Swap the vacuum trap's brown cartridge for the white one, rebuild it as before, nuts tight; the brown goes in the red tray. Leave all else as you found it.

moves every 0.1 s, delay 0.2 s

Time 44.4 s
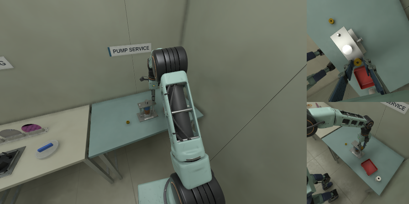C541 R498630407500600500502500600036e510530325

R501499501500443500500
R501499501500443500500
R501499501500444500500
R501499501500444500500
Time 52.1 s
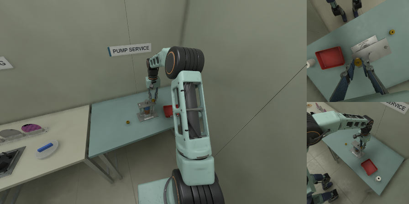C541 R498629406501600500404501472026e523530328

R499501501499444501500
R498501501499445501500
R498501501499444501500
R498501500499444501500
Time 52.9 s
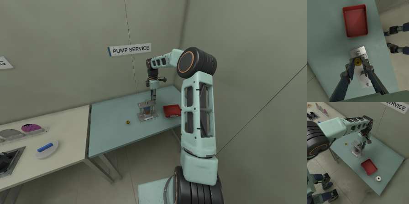C541 R498629407501600501539501408026e534533330

R499499499500444501500
R499499499500445501500
R499499499499448501500
R499500500499467500500
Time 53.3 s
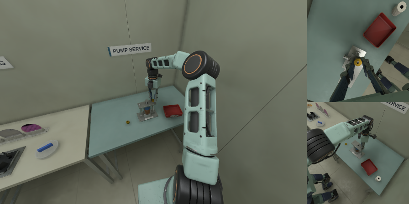C541 R498629407501600500594499467026e540536332

hold
R500500499500498500500
hold
hold
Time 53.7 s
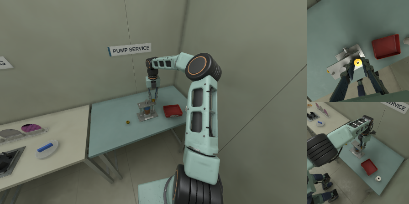C541 R498629407501600500599499516026e542538333

R500492499
R500485499500501500500
R503483494500504500500
R506488488500507500500
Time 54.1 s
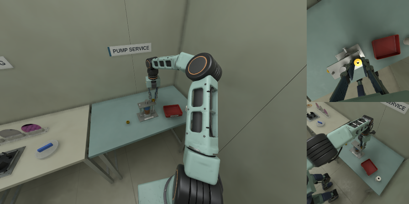C541 R498628406500600500599500516026e542538333

R511495478500510500500
R515503470500514500500
R516511468500516500500e514481478
R515518470499517500500
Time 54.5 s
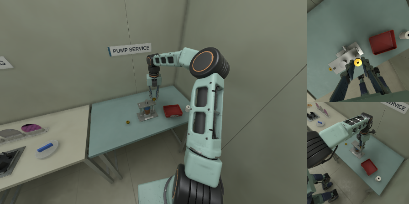C541 R501623401500600500600500507026e544532327

R512523475499517500500
R510527478499518500500
R509530482500517500500
R508532485500517500500
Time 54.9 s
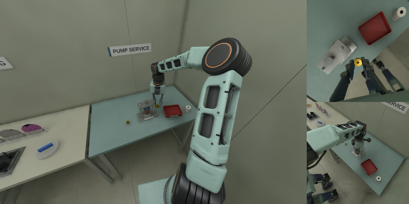C541 R507630389500600500598500482026e549525319

R506534488500517500500
R504536491500517500500
R503538494500517500500
R502539496500516500500
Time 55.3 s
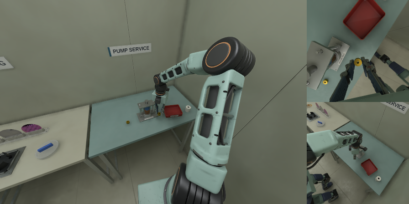C541 R510644382500600500590500457026e548525320

R501534497500512500500
R501527499500507500500
R500517500
R500510500
